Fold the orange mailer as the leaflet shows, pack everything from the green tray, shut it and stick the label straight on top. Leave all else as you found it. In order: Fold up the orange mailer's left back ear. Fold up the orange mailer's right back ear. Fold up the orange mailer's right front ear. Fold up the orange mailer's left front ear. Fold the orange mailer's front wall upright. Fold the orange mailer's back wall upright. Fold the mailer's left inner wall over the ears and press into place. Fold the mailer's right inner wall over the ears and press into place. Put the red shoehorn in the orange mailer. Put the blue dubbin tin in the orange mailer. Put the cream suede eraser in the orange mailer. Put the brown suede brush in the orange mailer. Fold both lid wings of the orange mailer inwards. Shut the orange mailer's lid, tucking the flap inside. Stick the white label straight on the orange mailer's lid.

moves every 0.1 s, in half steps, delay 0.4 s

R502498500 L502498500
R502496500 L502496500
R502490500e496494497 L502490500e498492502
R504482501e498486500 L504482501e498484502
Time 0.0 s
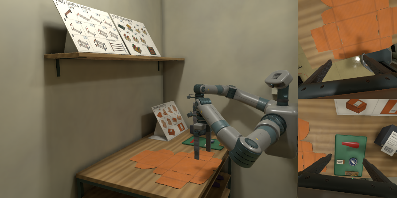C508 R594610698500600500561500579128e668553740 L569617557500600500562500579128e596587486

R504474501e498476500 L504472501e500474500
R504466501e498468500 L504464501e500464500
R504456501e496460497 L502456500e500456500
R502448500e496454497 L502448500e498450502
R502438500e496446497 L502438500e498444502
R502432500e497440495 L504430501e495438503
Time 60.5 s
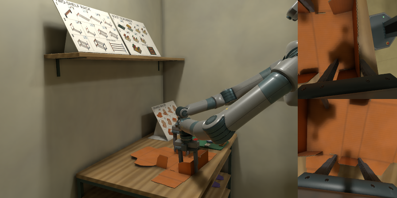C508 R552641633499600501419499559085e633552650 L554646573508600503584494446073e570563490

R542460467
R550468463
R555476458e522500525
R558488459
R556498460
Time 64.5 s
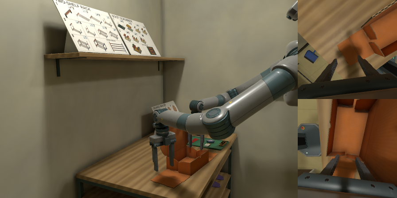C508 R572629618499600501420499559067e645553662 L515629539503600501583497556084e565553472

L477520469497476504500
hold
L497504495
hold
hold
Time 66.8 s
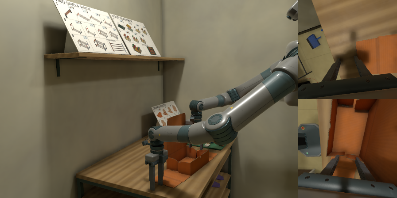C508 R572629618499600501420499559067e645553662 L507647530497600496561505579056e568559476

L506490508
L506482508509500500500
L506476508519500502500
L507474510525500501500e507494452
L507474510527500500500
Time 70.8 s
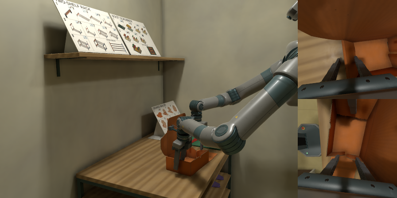C508 R572629618499600500419499559067e645553662 L539639572490597521560489579057e576570478

hold
hold
hold
hold
L500500500500500500460
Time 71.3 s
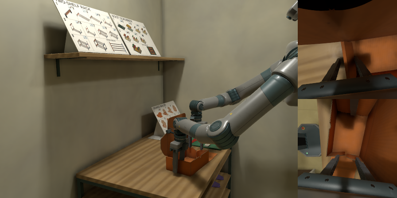C508 R572629618499600500419499559067e645553662 L538645571496600504561500579057e574568491

L500500500500500500460
L500500500500500500460
hold
L500500500500500500460
L497500495498500501472
hold
L502502504
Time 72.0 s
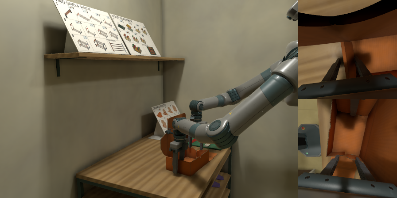C508 R572629618499600500419499559067e645553662 L538645571496600504561500580050e574568491

hold
hold
L501510502500500500497
L500516500
L500524500502500499497
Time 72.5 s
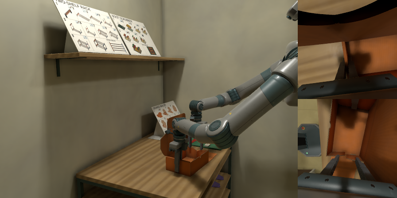C508 R572629618499600500419499559067e645553662 L538645570496600503561500579009e574568491

L500530500
L500532500
L500532500
L502532499499500498500
L502526499
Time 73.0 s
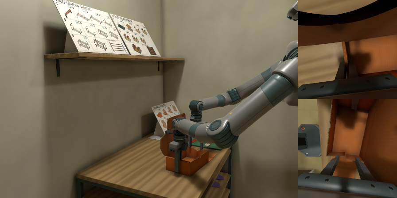C508 R572629618499600500419499559067e645553662 L538645570495600503561500579010e574568491

L502514499
R504518500 L501504497
R497518490 L493502486
R489518479 L484502474
R482518469 L477502465
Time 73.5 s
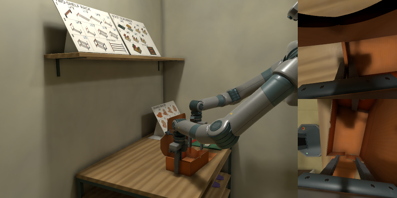C508 R572629618499600500419499559066e645553662 L537646570495600504561500579009e574569491

R481518467 L477502465
R487518475 L483502471
hold
L495502491
hold
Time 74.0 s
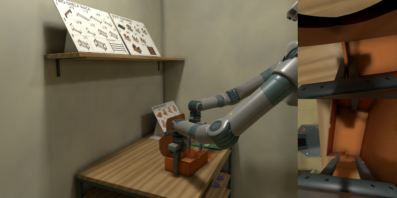C508 R570629615499600500420499559066e643553660 L535646568495600504561500579009e574568489

hold
L497502495499500498515
hold
hold
hold
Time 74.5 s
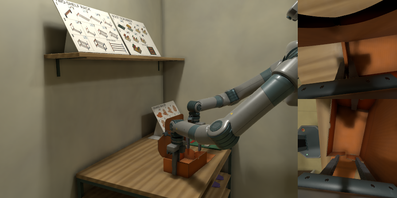C508 R568629613499600500420499559066e640553657 L534646565495600504561500579009e574568487

L503480501
L504444503
L505410504
L505392504
L499398498495500503500e470460498
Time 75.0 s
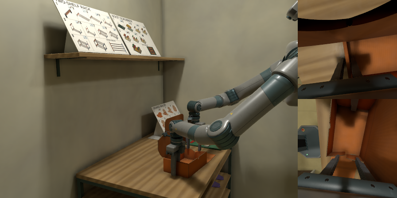C508 R568629613499600501420499559066e640553657 L533646564496600504561500579024e573568487

L489418488487500509500
L486450482485500510500
L490482485
L495504491
L498514496
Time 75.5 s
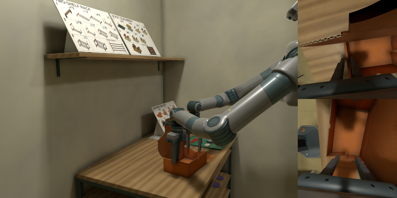C508 R568629613499600501420499559066e640553657 L533629565494600503561501579024e570563485

R502516495 L500520500
R499514489 L501524502
R495510487 L503526501
R497508490 L502530499
R502490495499500498500 L501534497
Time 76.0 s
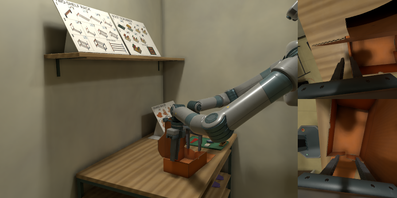C508 R568629613499600501420499559066e640553657 L532627562491600497560508579024e568560485

R505462502499504498500 L501534497498500501500
R512448510499514498500 L501530497
R517454525500528500500 L501524497
R525478532500540500500 L501520497
R530492536500546500500
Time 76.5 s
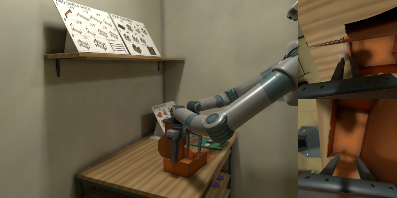C508 R568627611500600500420500560067e639553656 L532627563491600497561507579024e568561486

R534500539499550498500
R535500541500550500500
R536502540500550500500
R537504542500550500500
R535504541500550500500e539508527
